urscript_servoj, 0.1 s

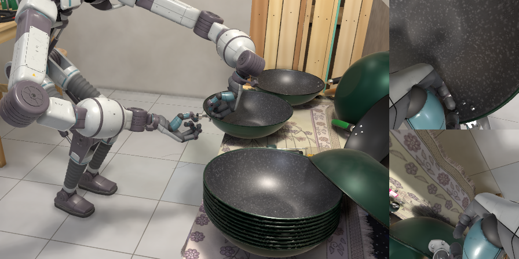R joints 78 52 -91 115 -52 -29 -71, 663 -48 616, 72 59 37, 25 27 -93, 1, tips 24 43 133, 27 74 135, 9 55 93. L joints 101 26 -77 77 98 -98 104, 687 -14 646, -69 -60 -40, -7 -50 87, 0, tips 24 -44 133, 27 -73 135, 9 -54 93. Torso joints 263. Base. Camera 1251 -1411 1347, -36 81 -46, 91 42 2
servoj([1.3555, 0.9137, -1.5844, 2.0030, -0.9146, -0.5146, -1.2439]) # right
rq_move(252) # right
set_thumb([0.024, 0.043, 0.133]) # right
set_index([0.027, 0.074, 0.135]) # right
set_middle([0.009, 0.055, 0.093]) # right
servoj([1.7684, 0.4500, -1.3424, 1.3516, 1.7126, -1.7118, 1.8180]) # left
rq_move(255) # left
set_thumb([0.024, -0.044, 0.133]) # left
set_index([0.027, -0.073, 0.135]) # left
set_middle([0.009, -0.054, 0.093]) # left
set_torso([0.263])
set_base([0.000, 0.000, 0.0000])

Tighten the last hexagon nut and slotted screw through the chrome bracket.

servoj([1.2995, 0.9445, -1.4690, 1.9514, -1.1445, -0.2812, -1.0220]) # right
set_thumb([0.024, 0.042, 0.133]) # right
set_index([0.026, 0.074, 0.135]) # right
rq_move(254) # left
set_middle([0.009, -0.055, 0.093]) # left
set_base([0.000, 0.000, -0.0001])
